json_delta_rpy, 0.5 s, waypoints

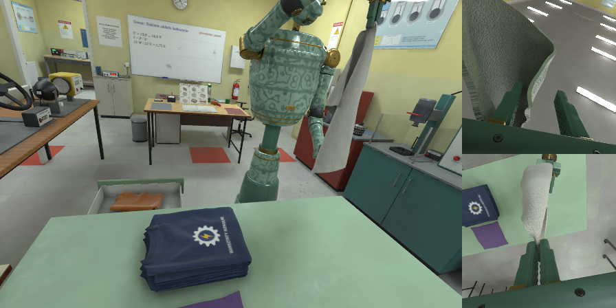R 487 4 1621, 17 0 -99, 0 100 0, 5. L 508 48 1173, 84 -35 42, 38 92 -1, 45. Base. Camera 1132 -633 1459, -86 29 -41, 26 96 13

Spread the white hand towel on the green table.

{"right": {"position": {"x": -0.2, "y": 0.1, "z": 0.3}, "grip": 0.06}, "left": {"position": {"x": -0.7, "y": -0.8, "z": -0.5}, "rotation": {"roll": 0.0, "pitch": 0.0, "yaw": -0.1}, "grip": 0.33}, "base": {"forward": 0.0, "left": 0.1, "turn_left": 0.0}}
